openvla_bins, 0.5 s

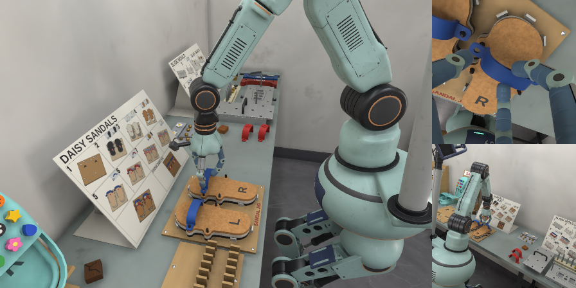R -27 87 796, 1 84 54, 23 -53 82, 40, tips 0 -47 146, 16 9 147, -17 9 147. Base. Camera 587, -1 -84 -54

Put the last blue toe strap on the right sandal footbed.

127 132 133 131 127 127 45 128 128 128 128 128 128 128 128 128 128 128 128
